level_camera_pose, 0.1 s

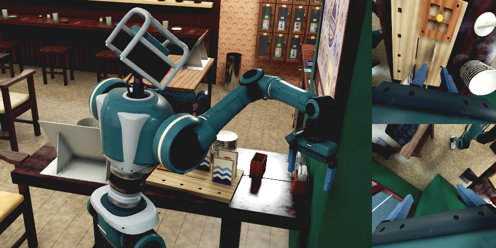R 363 598 980, 0 100 0, -63 0 78, 110. L 100 860 1723, 1 100 1, 35 -2 94, 34. Base. Camera 1800, 1 41 91, 100 -3 0
R591649495500600500437500578110 L525715681501600501535498594034 B500500500

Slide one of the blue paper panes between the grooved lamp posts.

L525718681
